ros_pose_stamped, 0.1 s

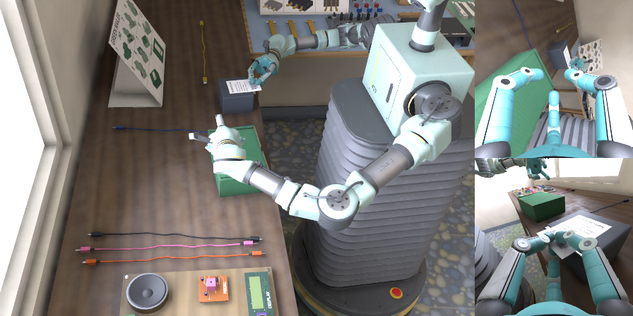R 401 -342 881, 52 85 -8, 66 -46 -59, 3, tips 0 -7 148, 9 5 147, -9 5 148. L 570 4 961, -4 -93 -37, 18 -37 91, 37, tips 0 27 147, 23 -13 146, -24 -14 146. Base. Camera 720 1084 1892, -13 -71 -69, -99 15 3
right_pose: {position: {x: 0.4006, y: -0.3417, z: 0.8807}, orientation: {x: -0.721, y: -0.141, z: -0.457, w: 0.502}}
right_gripper: {position: 0.0025}
right_thumb: {thumb_x: 0.0000, thumb_y: -0.0074, thumb_z: 0.1478}
right_index: {index_x: 0.0090, index_y: 0.0050, index_z: 0.1471}
right_middle: {middle_x: -0.0086, middle_y: 0.0050, middle_z: 0.1481}
left_pose: {position: {x: 0.5699, y: 0.0039, z: 0.9611}, orientation: {x: 0.825, y: 0.061, z: -0.067, w: 0.558}}
left_gripper: {position: 0.0375}
left_thumb: {thumb_x: 0.0000, thumb_y: 0.0267, thumb_z: 0.1467}
left_index: {index_x: 0.0227, index_y: -0.0133, index_z: 0.1462}
left_middle: {middle_x: -0.0236, middle_y: -0.0136, middle_z: 0.1461}
base: {forward: 0.0000, left: 0.0000, turn_left: 0.000}

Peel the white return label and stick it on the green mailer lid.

right_pose: {position: {x: 0.4016, y: -0.3410, z: 0.8800}, orientation: {x: -0.721, y: -0.141, z: -0.457, w: 0.502}}
right_gripper: {position: 0.0000}
right_thumb: {thumb_x: 0.0000, thumb_y: -0.0072, thumb_z: 0.1462}
right_index: {index_x: 0.0047, index_y: 0.0024, index_z: 0.1468}
right_middle: {middle_x: -0.0069, middle_y: 0.0041, middle_z: 0.1467}
left_pose: {position: {x: 0.5701, y: 0.0041, z: 0.9609}, orientation: {x: 0.825, y: 0.061, z: -0.068, w: 0.558}}
left_gripper: {position: 0.0380}
left_thumb: {thumb_x: 0.0000, thumb_y: 0.0269, thumb_z: 0.1468}
left_index: {index_x: 0.0232, index_y: -0.0136, index_z: 0.1460}
left_middle: {middle_x: -0.0233, middle_y: -0.0136, middle_z: 0.1463}
